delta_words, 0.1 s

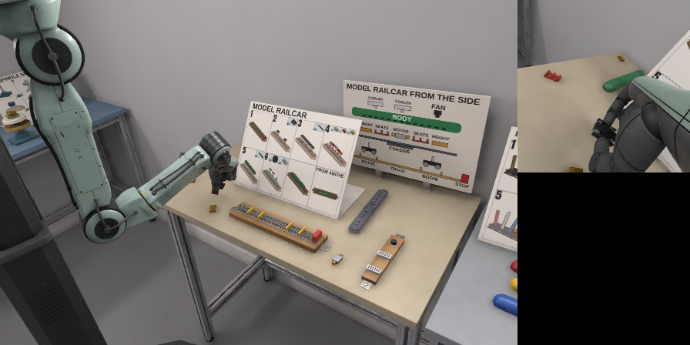R -211 676 1076, -20 98 6, 22 -1 97, 12, tips 22 35 129, 24 76 131, 8 54 76, -14 52 68. Base. Camera 723, -6 51 86, 99 12 0

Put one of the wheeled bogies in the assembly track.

R right 35 up 4 near 37 tipnear 1 cw 7 tipright 1 close 12t500503499i500495498m500500500r500500500
